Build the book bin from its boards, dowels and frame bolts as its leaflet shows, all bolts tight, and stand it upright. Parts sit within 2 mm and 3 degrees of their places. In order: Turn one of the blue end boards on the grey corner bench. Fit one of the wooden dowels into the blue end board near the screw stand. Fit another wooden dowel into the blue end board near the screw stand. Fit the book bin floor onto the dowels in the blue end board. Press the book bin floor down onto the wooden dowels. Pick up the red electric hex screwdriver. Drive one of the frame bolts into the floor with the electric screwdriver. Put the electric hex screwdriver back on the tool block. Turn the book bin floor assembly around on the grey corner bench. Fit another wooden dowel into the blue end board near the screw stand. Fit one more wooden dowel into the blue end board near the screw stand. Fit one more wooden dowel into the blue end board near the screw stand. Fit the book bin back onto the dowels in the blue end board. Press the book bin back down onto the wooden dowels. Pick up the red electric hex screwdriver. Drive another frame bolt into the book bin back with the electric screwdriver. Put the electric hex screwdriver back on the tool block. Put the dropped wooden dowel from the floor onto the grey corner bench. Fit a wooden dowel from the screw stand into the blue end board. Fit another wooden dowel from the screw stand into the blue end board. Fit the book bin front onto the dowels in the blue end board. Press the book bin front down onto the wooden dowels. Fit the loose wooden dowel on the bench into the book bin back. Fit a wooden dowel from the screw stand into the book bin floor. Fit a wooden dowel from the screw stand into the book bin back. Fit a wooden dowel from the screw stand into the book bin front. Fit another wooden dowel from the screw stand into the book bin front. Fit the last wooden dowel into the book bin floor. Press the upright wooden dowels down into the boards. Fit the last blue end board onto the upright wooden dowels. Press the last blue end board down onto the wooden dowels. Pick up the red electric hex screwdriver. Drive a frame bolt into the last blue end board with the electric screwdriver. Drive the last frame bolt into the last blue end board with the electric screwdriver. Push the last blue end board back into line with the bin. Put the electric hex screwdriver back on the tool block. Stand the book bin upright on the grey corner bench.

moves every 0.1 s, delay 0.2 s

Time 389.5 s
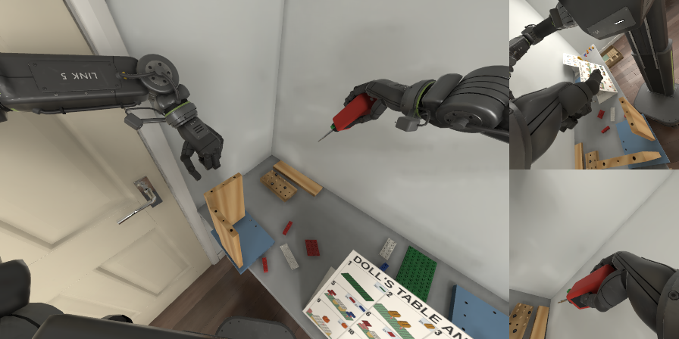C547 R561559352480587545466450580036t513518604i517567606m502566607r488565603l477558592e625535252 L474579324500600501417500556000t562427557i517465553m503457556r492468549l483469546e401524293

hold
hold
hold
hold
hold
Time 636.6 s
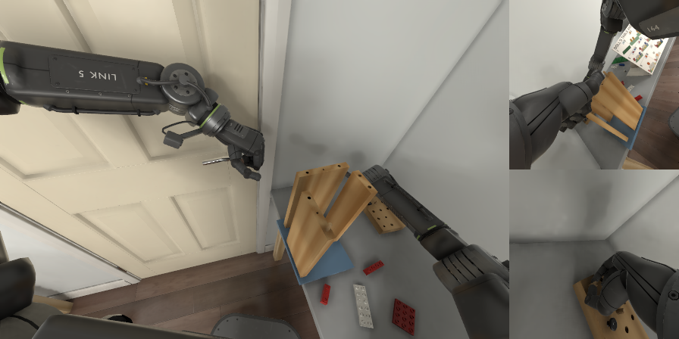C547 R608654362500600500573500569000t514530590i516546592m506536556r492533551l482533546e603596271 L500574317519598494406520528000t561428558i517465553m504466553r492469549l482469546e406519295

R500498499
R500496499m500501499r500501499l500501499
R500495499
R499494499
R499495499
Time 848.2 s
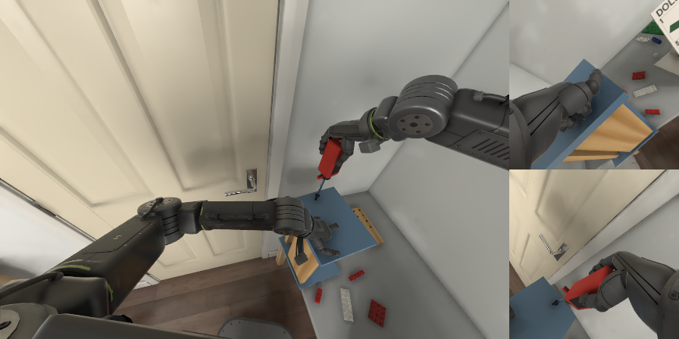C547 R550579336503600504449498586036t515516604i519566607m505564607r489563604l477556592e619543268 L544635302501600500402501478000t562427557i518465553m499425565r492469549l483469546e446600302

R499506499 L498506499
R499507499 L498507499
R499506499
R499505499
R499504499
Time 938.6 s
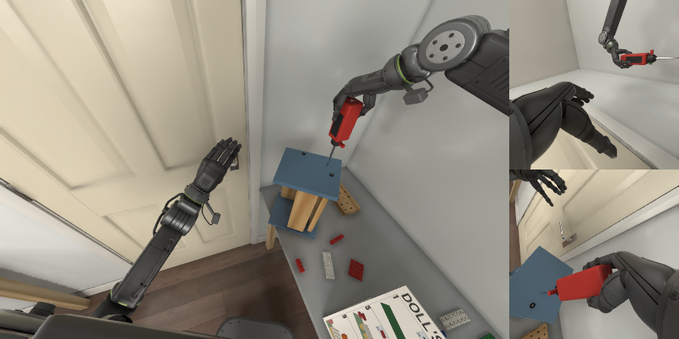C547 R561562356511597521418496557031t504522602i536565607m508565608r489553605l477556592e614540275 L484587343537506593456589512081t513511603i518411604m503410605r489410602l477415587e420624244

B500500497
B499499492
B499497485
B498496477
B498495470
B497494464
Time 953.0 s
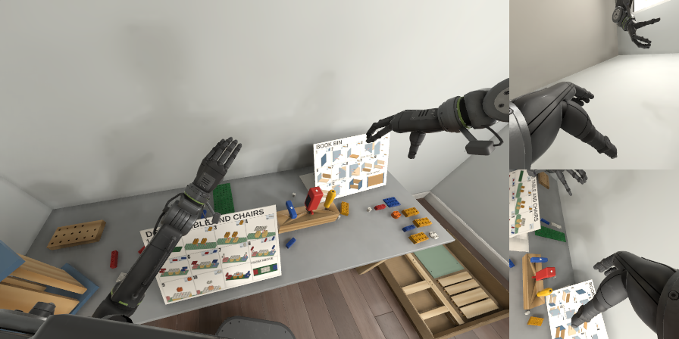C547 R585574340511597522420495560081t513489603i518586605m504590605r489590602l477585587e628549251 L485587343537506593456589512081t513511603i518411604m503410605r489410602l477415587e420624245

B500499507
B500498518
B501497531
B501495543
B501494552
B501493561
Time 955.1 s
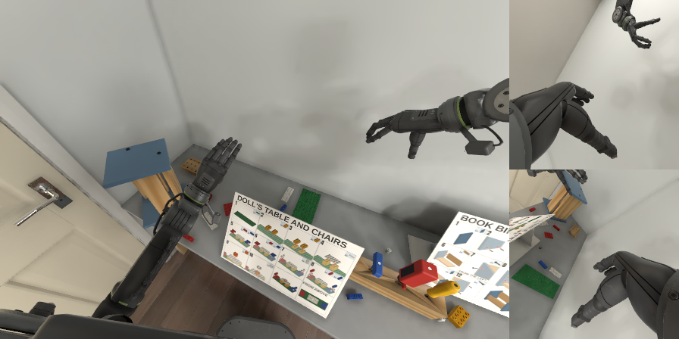C547 R585575340511597522420495560081t513489603i518586605m504590605r489590602l477585587e627549251 L484587343537506593456589512081t513511603i518411604m503410605r489410602l477415587e420624245

hold
hold
hold
hold
hold
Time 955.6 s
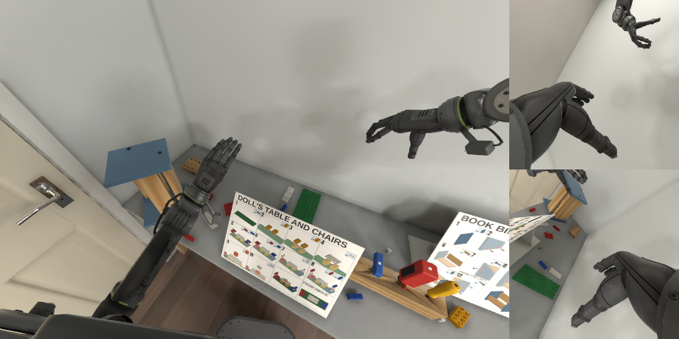C547 R585574340511597522420495560081t513489603i518586605m504590605r489590602l477585587e628549251 L485587343537506593456589512081t513511603i518411604m503410605r489410602l477415587e420624245

L498499499
L492499504499498499500
L480498511498494499500
L465497520496488497500
L447496527494483496500e499499501
L431496532491479496500
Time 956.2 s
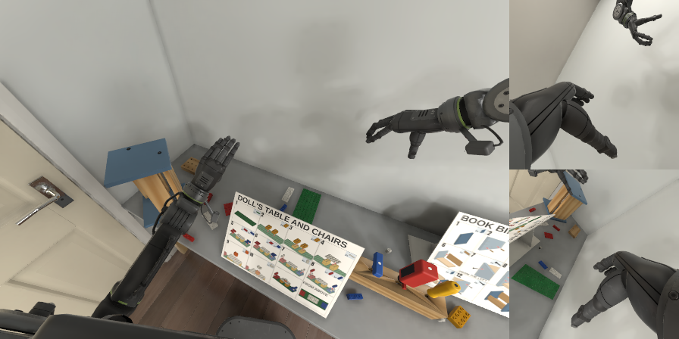C547 R585574340511597522420495560081t513489603i518586605m504590605r489590602l477585587e628549251 L483587344536506593456589511081t513511603i518411604m503410605r489410602l477415587e420624245

L417497532488477496500
L407499528486476495500e499500500
L401500521485477494500e501501498
L401501511485481494500e502501498
L405499500486485495500e502501497
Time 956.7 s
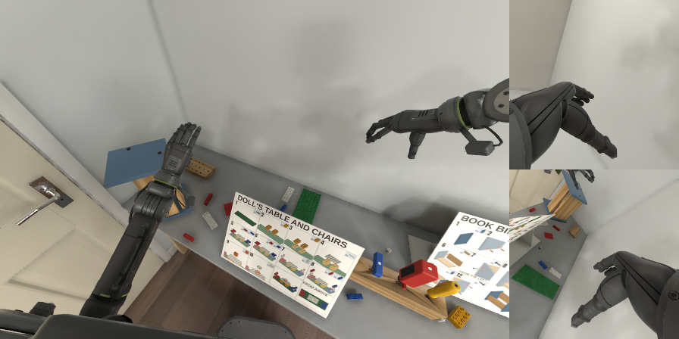C547 R585575340511597522420495560081t513489603i518586605m504590605r489590602l477585587e628549251 L452586358507519598462591485081t513511603i518411604m504410605r489410602l477415587e417623245

L412494489489490495500e502501497
L421488478493496496500e503501497
L431482470498500498500e503501497
L442476463503503500500e502501497
L452471459508505501500e501501497
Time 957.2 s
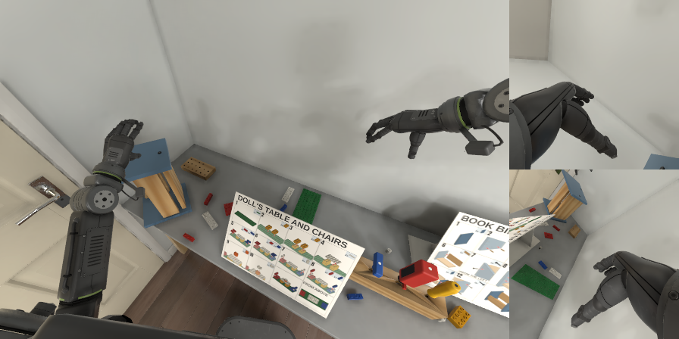C547 R585574340511597522420495560081t513489603i518586605m504590605r489590602l477585587e628549251 L412585358491538592474589461081t513511603i518411604m504410605r489410602l477415587e416623244

L461469457512506503500e500501497
L469469458514505504500e499500497
L476472462514504504500e499500497
L483477469512503504500e500500498
L489484478509502503500e500500499
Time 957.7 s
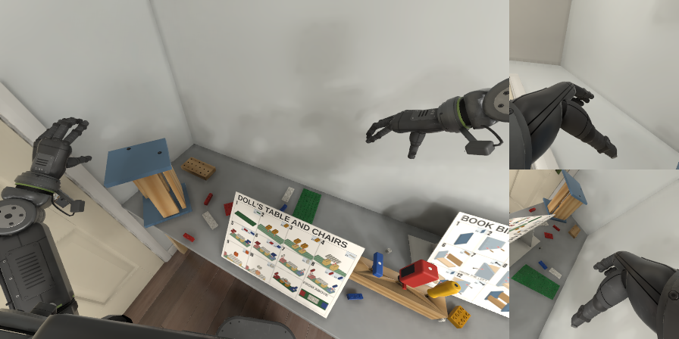C547 R585574340511597522420495560081t513489603i518586605m504590605r489590602l477585587e628549251 L391573342497527596470592473081t513511603i517411604m504410605r489410602l477415587e416623242

L495491487
hold
hold
hold
R500500499 L499500499
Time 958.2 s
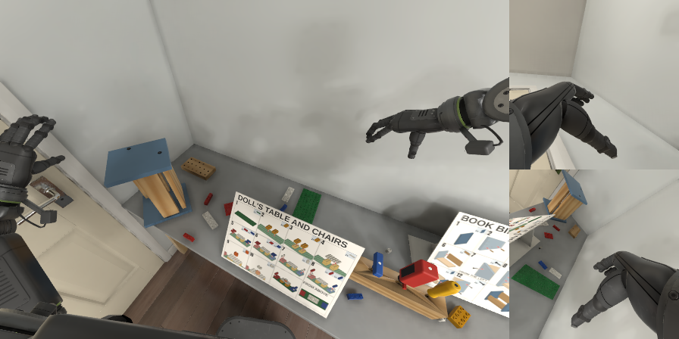C547 R585574340511597522420495560081t513489603i518586605m504590605r489590602l477585587e628549251 L387566333499516599466593485081t513511603i518411604m504410605r489410602l477415587e416623241

R500503499e500503501 L499503499e500503501
R500508499e500509501 L499508499e500509501
R500515499e500516501 L500515499e500516501
R500521499e500522501 L500521499e500522500
R499527499e500525500 L500527499e502526500
R499531498e500528499 L500532498e504528500
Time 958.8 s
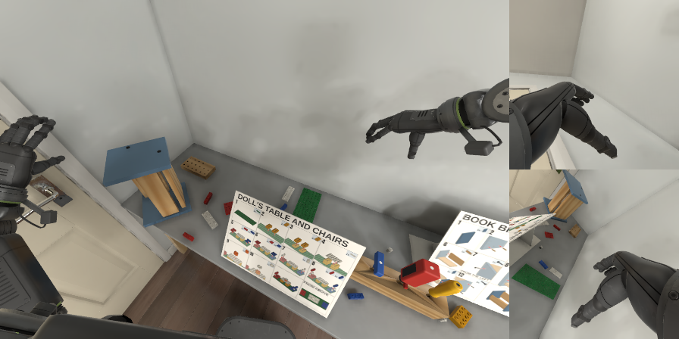C547 R585575340511597522420495560081t513489603i518586605m504590605r489590602l477585587e628549251 L387567333499516599466593485081t513511603i518411604m504410605r489410602l477415587e416623241

R500530498e500528500 L500530498e503528500
R500527498e500527500 L500527498e501527501
R500525499e500526501 L500525499e499526501
R500525499e500526501 L500526499e499526501
R500526499e500527501 L500526499e499526500
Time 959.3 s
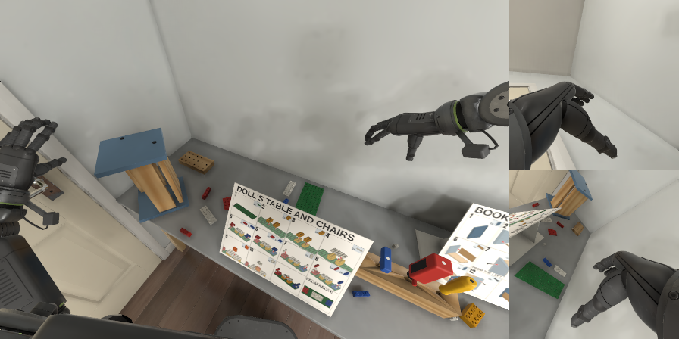C547 R585576340511597522420495560081t513489603i518586605m504590605r489590602l477585587e628549251 L387568333499516599466593485081t513511603i518411604m504410605r489410602l477415587e417623241

R500526499e500527501 L500527499e500526500
R500526499e500526501 L500527499e500526500
R500525499e500526501 L499525499e499526501
R499526499e500526501 L499526499e500526501
R499524499e500526501 L499524499e499525501
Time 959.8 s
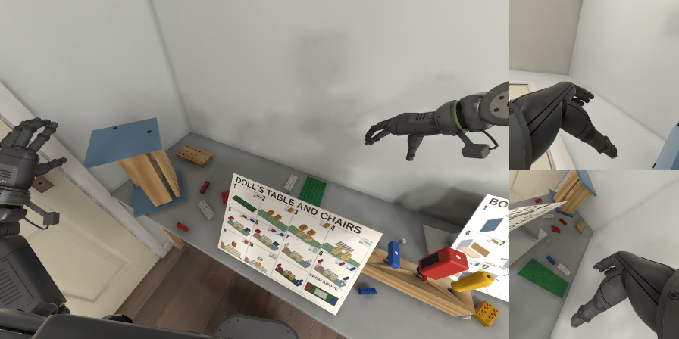C547 R585576340511597522420495560081t513489603i518586605m504590605r489590602l477585587e628549251 L387568333499516599466593485081t513511603i518411604m504410605r489410602l477415587e417623241

R499524499e500525501 L500524499e500525500
R500524499e500525500 L500524499e500525500
R500525498e500525500 L500525499e500525500
R500524498e500525500 L500524499e500525500
R500524499e500525501 L500524499e500525500
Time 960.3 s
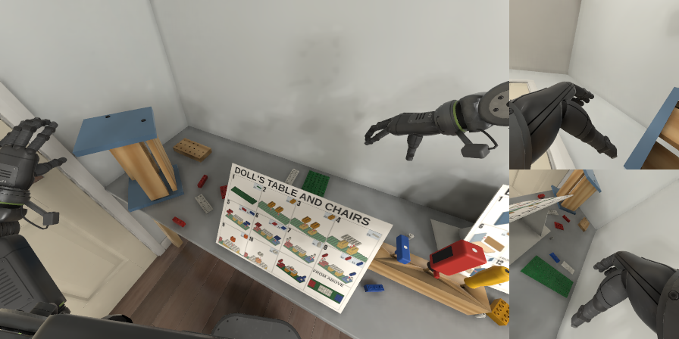C547 R585576340511597522420495560081t513489603i518586605m504590605r489590602l477585587e628549251 L387568333499516599466593485081t513511603i518411604m504410605r489410602l477415587e417623241

R500523499e500524501 L500523498e499525500
R500520499e499524502 L500521498e497524500
R500515499e499520502 L500515499e495520500
Re499513503 L500509499
hold
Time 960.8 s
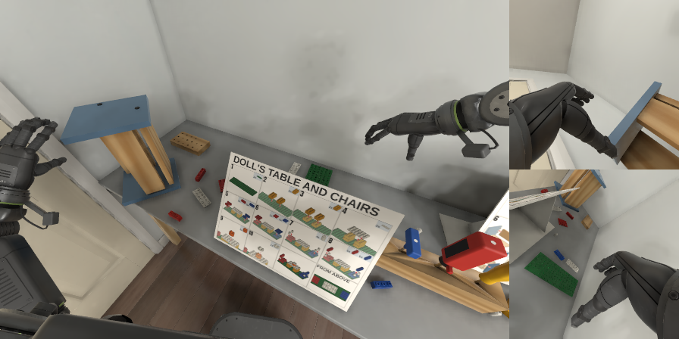C547 R585576340511597522420495560081t513489603i518586605m504590605r489590602l477585587e628549251 L387568333499516599466593485081t513511603i518411604m504410605r489410602l477415587e417623241

hold
hold
L499500502
L499501506
L500502512
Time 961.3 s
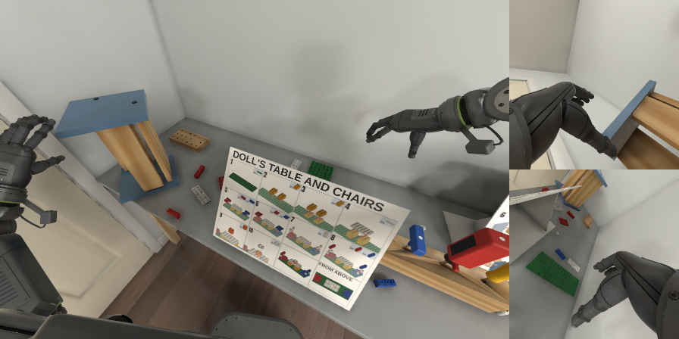C547 R585574340511597522420495560081t513489603i518586605m504590605r489590602l477585587e628549251 L387566333499516599466593485081t513511603i518411604m504410605r489410602l477415587e416623241

L500503516
L500503520
L500504523
L500504525
L500504526
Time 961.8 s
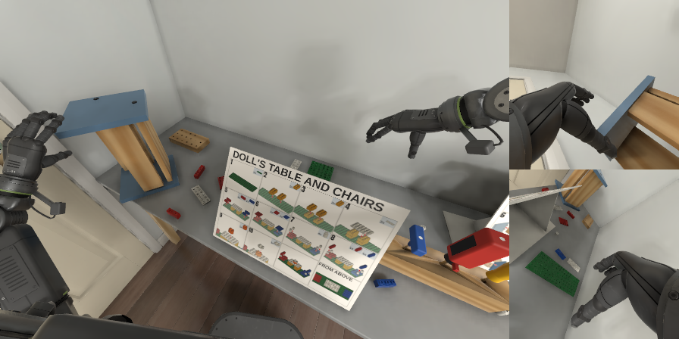C547 R585574340511597522420495560081t513489603i518586605m504590605r489590602l477585587e628549251 L387567340499516599466593485081t513511603i518411604m504410605r489410602l477415587e415622245

L500504526
L500504526
L500503523
L500503520
L500502515
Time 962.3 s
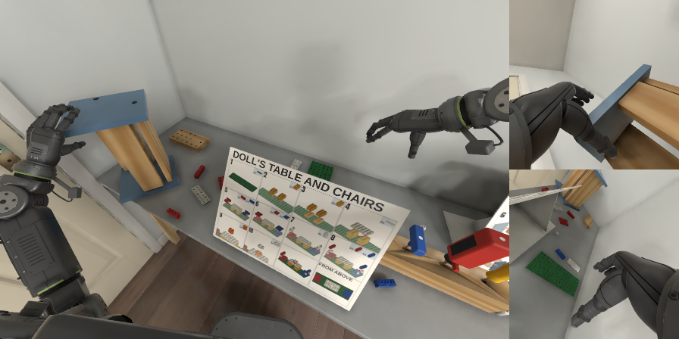C547 R585574340511597522420495560081t513489603i518586605m504590605r489590602l477585587e628549251 L387569351499516599466593485081t513511603i518411604m504410605r489410602l477415587e415621254

L499502511
L500501506
hold
hold
L500499499
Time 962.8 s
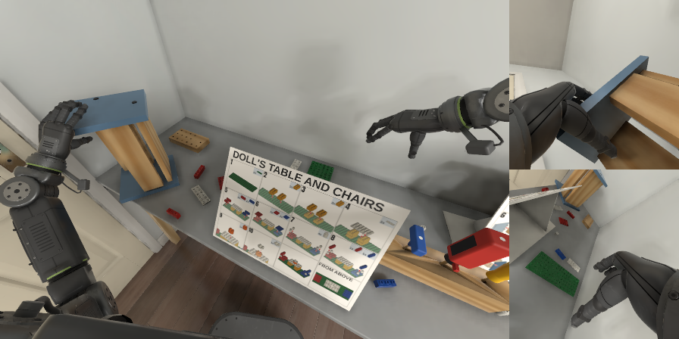C547 R585574340511597522420495560081t513489603i518586605m504590605r489590602l477585587e628549251 L387570358499516599466593485081t513511603i518411604m504410605r489410602l477415587e415620259

hold
Lt501495501i500502500m500506500r500505500l500504502
Lt503483502i501505502m500517501r500512502l498506503
Lt503473502i501518503m499518500r499518503l498506503
Lt504462500i501518503m499512502r498518501
Lt504463495i500518502m499511502r499518500
Lt504467492i500518499m500510502r500516499l500501500
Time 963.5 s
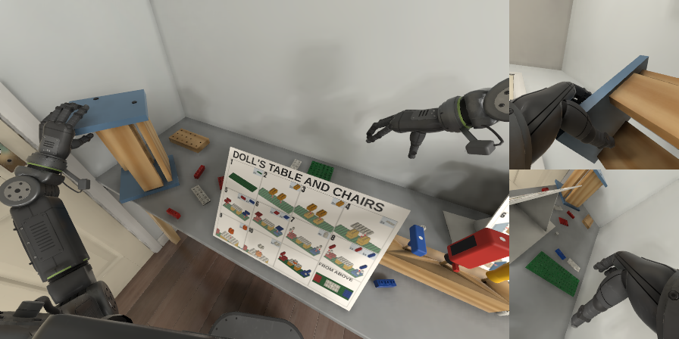C547 R585574340511597522420495560081t513489603i518586605m504590605r489590602l477585587e628549251 L387570358499516599466593485063t515496605i518417606m503424606r489420604l476421590e415620259

Lt503477492i499518498m500512500r501514499
Lt503468484i499515498m501513499r501513498
R501500498 L501497498t502470484i499517496m501513498r501510498l499497499
R501500498 Lm501512498
Lt500472484i499519495m500513496r501504500
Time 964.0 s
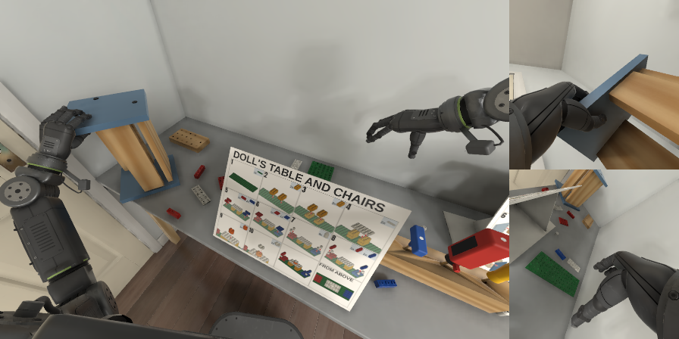C547 R585574340511597522420495560081t513489603i518586605m504590605r489590602l477585587e628549251 L387571358499516599466593485016t520467604i518439607m503439608r489443604l476425592e415620259

Li499517496r501505499l500499499
Lm500511497r501507499
Lm501510497r501507498
hold
hold
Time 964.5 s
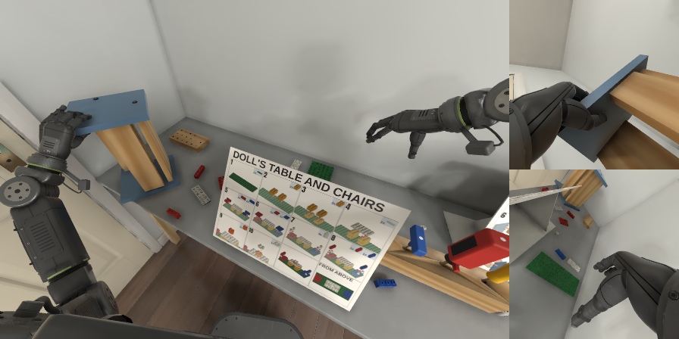C547 R585574339511597522420495560081t513489603i518586605m504590605r489590602l477585587e628549251 L387571358499516599466593485011t521467604i518441607m502446607r490451603l476424591e415620259

hold
hold
L500498499
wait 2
L502496502499500500500
L503493505498500500500
L505490510497500501500
L507487514495500502500e482488504
L509483518493500503500e476484505
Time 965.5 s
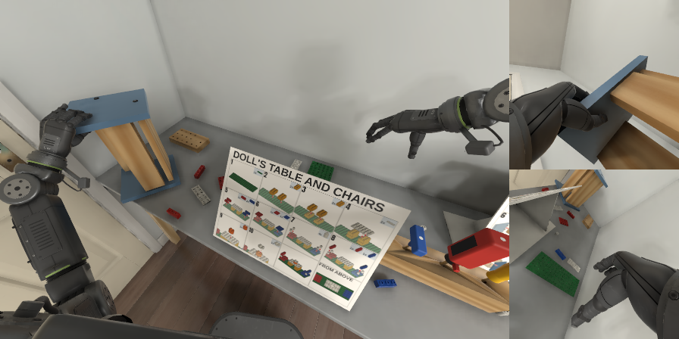C547 R585574340511597522420495560081t513489603i518586605m504590605r489590602l477585587e628549251 L387570359499517599465592484011t521468605i518442607m503447608r490453603l476425592e414619260

L511481521492500503500e473480507
L512480523492500503500e474477510
L512481524492500503500
L512482523491500503500
L512482523491500503500
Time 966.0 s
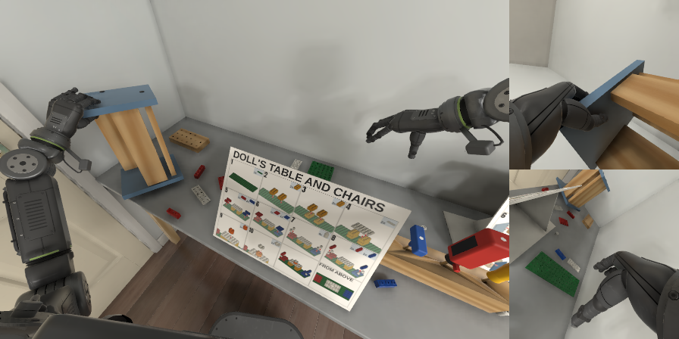C547 R585574339511597522420495560081t513489603i518586605m504590605r489590602l477585587e628549251 L391564369498528596461588473010t522468605i518442607m503448607r490454602l476424591e405612262

L513483524491500504500
L512484525492500504500
L513484525492500503500
L512485525492500503500
L513485525491499503500
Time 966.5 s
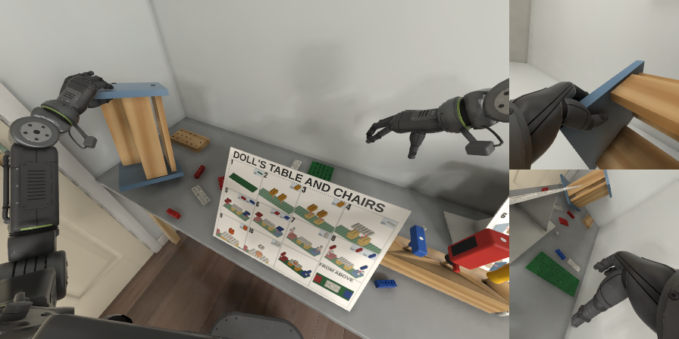C547 R585574339511597522420495560081t513489603i518586605m504590605r489590602l477585587e628549251 L396559380496541591456581462010t522468605i518442607m503448607r490454602l476424591e397601270

L513486524492499503500
L512487522493500503500
L510488518494500503500
L508489514495500502500
L507490509497500501500
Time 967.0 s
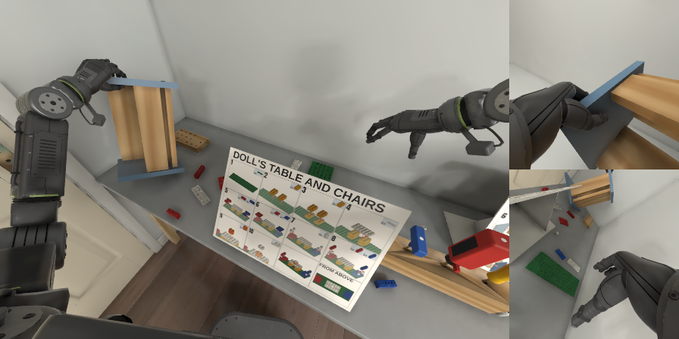C547 R585574339511597522420495560081t513489603i518586605m504590605r489590602l477585587e628549250 L400556391493551586452574452010t523468605i518442607m503448607r490455602l476423591e396590281

L505491504498500501500
Lr499495500
Lr498492501
L502493495r497491501
Lr499498501
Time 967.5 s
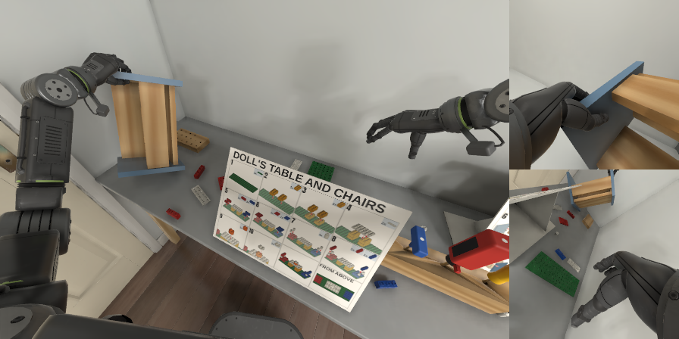C547 R585574339511597522420495560081t513489603i518586605m504590605r489590602l477585587e628549250 L402555396492556582450569448010t524468605i518443607m503449607r490453602l476423591e398586286

Lr501502500
Lm500506498r501504500
hold
hold
hold
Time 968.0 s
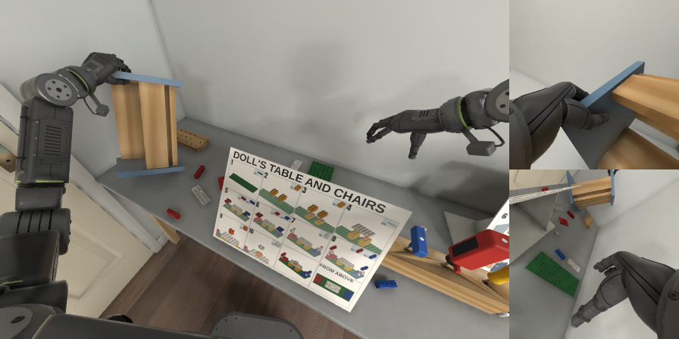C547 R585574339511597522420495560081t513489603i518586605m504590605r489590602l477585587e628549250 L403554396492556583450569448010t524469605i518444607m503450607r489450603l475423591e398586286

L502492496
L502490496
L502488496
L502487495
L501487495
L499487493501499499500
L496488488501498499500
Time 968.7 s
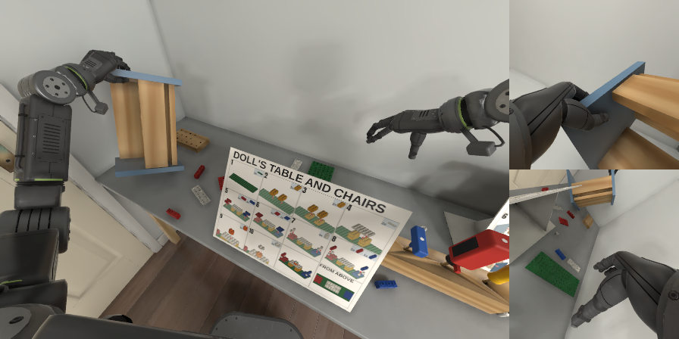C547 R585574339511597522420495560081t513489603i518586605m504590605r489590602l477585587e629549250 L403553396492556582450569448009t524469605i518444607m503450607r489451603l475423591e397585286

L492488482500497499500
L488490476500495499500
L485491473500494500500
L484493471500494500500
L483494471500494500500
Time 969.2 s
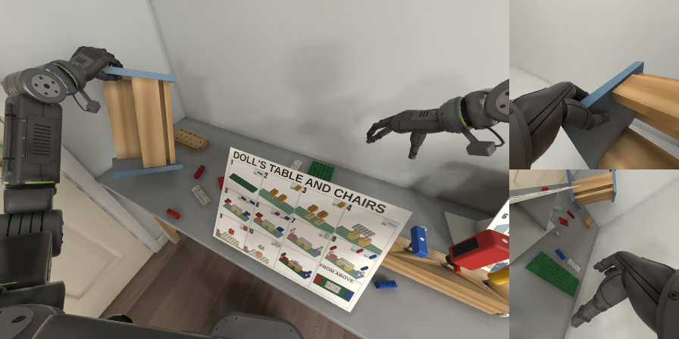C547 R585574339511597522420495560081t513489603i518586605m504590605r489590602l477585587e628549249 L400550391489556582453570447009t525469605i518444607m503450607r489451603l475423591e395585283

L483495471500494500500
L483495471500493500500
L483495471500493500500
L483494471500493499500
L483494471500493499500
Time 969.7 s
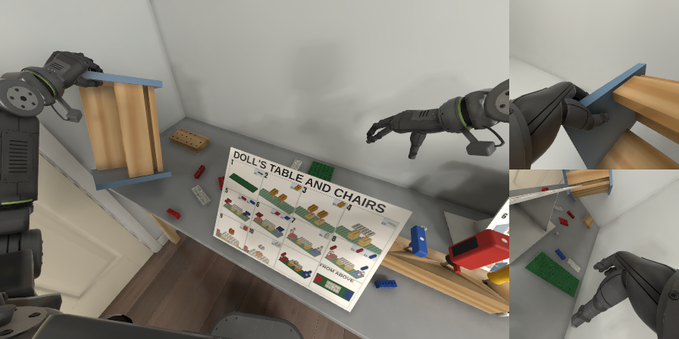C547 R585574339511597522420495560081t513489603i518586605m504590605r489590602l477585587e629549250 L392550382483555581457570443009t525469605i518444607m503451607r489451603l475423591e390588274

L483495471499493500500
L482495471499493500500
L482495471500493500500
L482495472500494500500
L483495472500494500500
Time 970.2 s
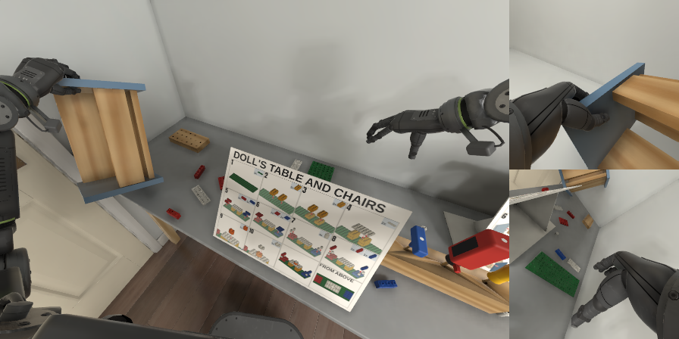C547 R585574339511597522420495560081t513489603i518586605m504590605r489590602l477585587e629549250 L383550369474556579464570438009t525469605i518444607m503451607r489451603l475423591e388591266

L485495474499494500500
L487495477500494500500
L491495481500495499500
L494495485
L497495490
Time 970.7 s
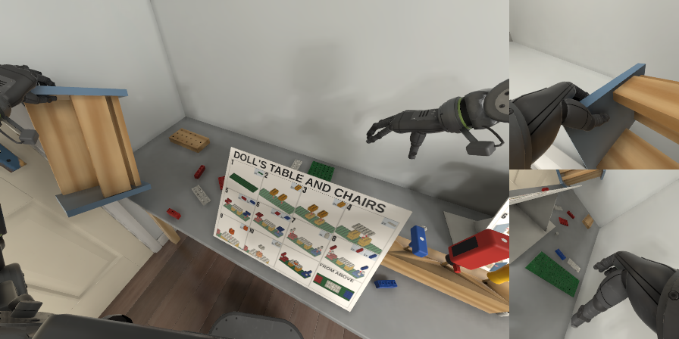C547 R585574339511597522420495560081t513489603i518586605m504590605r489590602l477585587e629549250 L375550359467556576469570436009t525469605i518445607m503451607r489451603l475423591e389595260

L500495494500499500500
hold
hold
hold
hold
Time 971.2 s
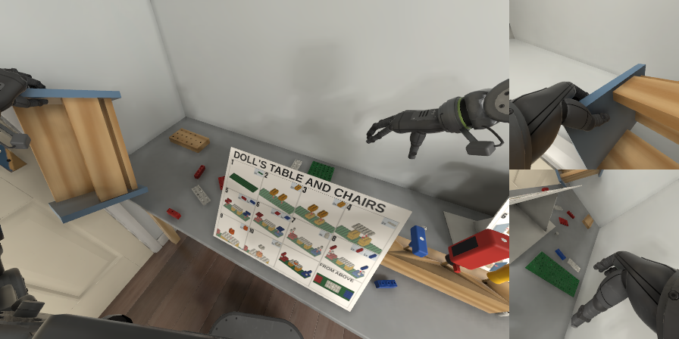C547 R585574339511597522420495560081t513489603i518586605m504590605r489590602l477585587e629549250 L373550356465556575471570435009t525469605i518445607m503451607r489451603l475423591e389596259

hold
L504493495
hold
L504493495
hold
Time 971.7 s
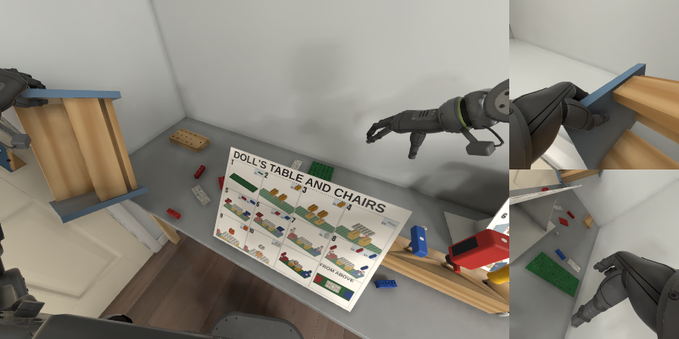C547 R585574339511597522420495560081t513489603i518586605m504590605r489590602l477585587e629549250 L373550356464556575471570435009t525469605i518445607m503451607r489451603l475423591e389596259

hold
hold
hold
hold
hold
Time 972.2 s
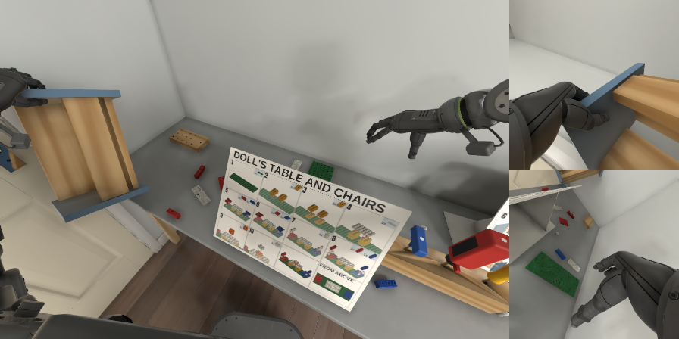C547 R585574339511597522420495560081t513489603i518586605m504590605r489590602l477585587e629549250 L373550356464556575471570435009t525469605i518445607m503451607r489451603l475423591e389596259

hold
hold
hold
hold
hold
